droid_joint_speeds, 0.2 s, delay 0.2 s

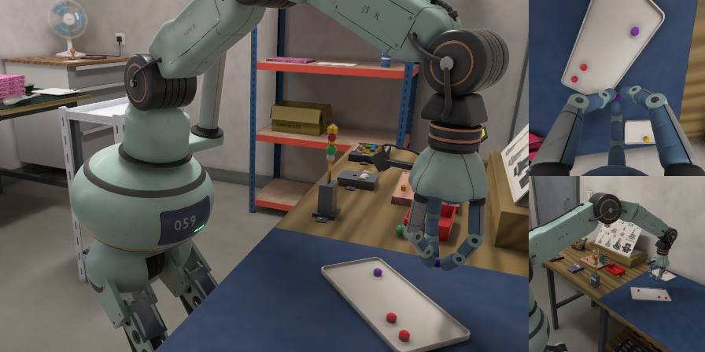R joints 6 42 63 2 65 -70, 608 -65 881, 0 1 -100, 45 89 1, 9, tips 0 -10 146, 12 6 147, -13 7 147. Torso joints 199. Base. Camera 773 -633 1172, -60 73 -32, 77 64 2

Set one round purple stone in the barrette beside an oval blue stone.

[-0.33, -0.43, 0.59, -0.06, -0.16, 0.03, 1.00, 0.000, 0.000, 0.000, 0.000, 0.000, 0.000, 0.000, 0.000, 0.000, 0.000, 0.000, 0.000, 0.00]
